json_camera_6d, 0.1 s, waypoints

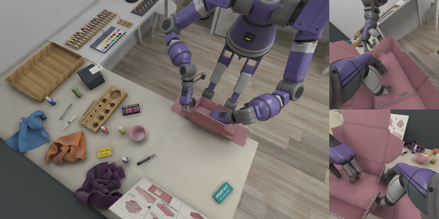R 157 -3 1016, 39 63 67, -51 76 -41, 52, tips 14 14 124, 23 81 125, 6 80 125, -10 40 66. L 280 69 986, 1 48 88, 90 38 -22, 43, tips 15 -19 124, 24 -75 125, 6 -79 125, -10 -41 64. Base. Camera 1700, -2 -48 -88
{"right": {"position": [0.157, -0.003, 1.016], "rotation": [0.767, 0.186, -0.615, -0.511, 0.756, -0.409], "gripper": 0.052, "thumb": [0.014, 0.014, 0.124], "index": [0.023, 0.081, 0.125], "middle": [0.006, 0.080, 0.125], "ring": [-0.010, 0.040, 0.066]}, "left": {"position": [0.280, 0.069, 0.986], "rotation": [0.436, -0.793, 0.426, 0.900, 0.377, -0.220], "gripper": 0.043, "thumb": [0.015, -0.019, 0.124], "index": [0.024, -0.075, 0.125], "middle": [0.006, -0.079, 0.125], "ring": [-0.010, -0.041, 0.064]}, "base": [0.000, 0.000, 0.000]}

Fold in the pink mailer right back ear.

{"right": {"position": [0.174, 0.005, 1.011], "rotation": [0.768, 0.182, -0.614, -0.507, 0.759, -0.409], "gripper": 0.057, "thumb": [0.015, 0.011, 0.124], "index": [0.024, 0.081, 0.125], "middle": [0.006, 0.083, 0.125], "ring": [-0.010, 0.040, 0.066]}, "left": {"position": [0.282, 0.073, 0.994], "rotation": [0.436, -0.793, 0.426, 0.900, 0.372, -0.229], "gripper": 0.050, "thumb": [0.015, -0.014, 0.124], "index": [0.024, -0.079, 0.125], "middle": [0.006, -0.079, 0.125], "ring": [-0.010, -0.041, 0.063]}, "base": [0.000, 0.001, 0.001]}
